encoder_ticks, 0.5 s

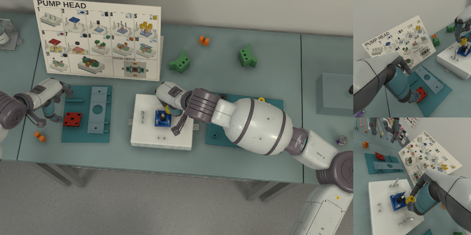R joints 127 33 -79 109 75 -68 33, 720 74 129, 1 1 -100, 70 72 1, 8, tips 21 37 153, 24 76 154, 9 55 79. L joints -14 99 61 110 100 -60 18, 683 413 160, -5 -20 -98, -97 24 0, 43, tips 21 -15 153, 21 -101 154, 8 -55 93. Torso joints 291. Base. Camera 250 21 1437, 32 2 -95, 8 -100 1
3492,2419,1150,3284,2906,1272,2420,8,21,37,153,24,76,154,9,55,79,1892,3169,2742,3305,3185,1367,2255,43,21,-15,153,21,-101,154,8,-55,93,291,0,0,2048

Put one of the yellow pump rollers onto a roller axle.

3474,2421,1144,3290,2886,1282,2424,0,22,45,151,25,69,153,9,55,79,1892,3169,2742,3305,3185,1367,2255,43,21,-14,153,21,-101,154,8,-55,93,291,0,0,2048
